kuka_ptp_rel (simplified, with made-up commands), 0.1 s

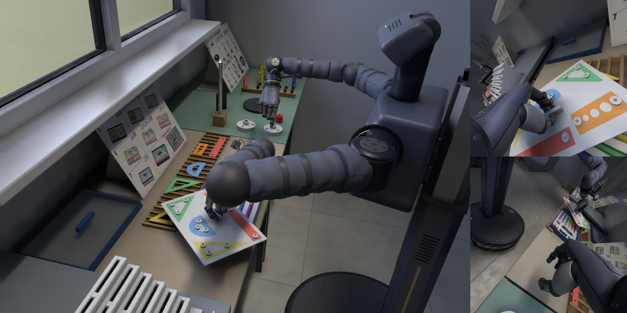R joints 78 54 -76 78 119 -90 -85, 520 -280 113, 0 0 -100, -34 94 0, 22, tips 15 21 124, 15 72 126, 6 43 74, -10 40 66, -22 39 60. L joints 93 50 -111 131 52 -111 141, 432 282 77, 6 13 -99, -49 -86 -14, 5, tips 15 -36 124, 24 -56 125, 6 -56 125, -10 -40 59, -20 -38 54. Torso joints 556. Base. Camera -28 1054 816, 40 -75 -52, -87 -49 3

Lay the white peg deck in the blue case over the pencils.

L: PTP_REL {A1 1.08, A2 -1.79, A3 -1.02, A4 0.50, A5 -0.31, A6 1.12, A7 -0.64}
L: GRIP(0.0)
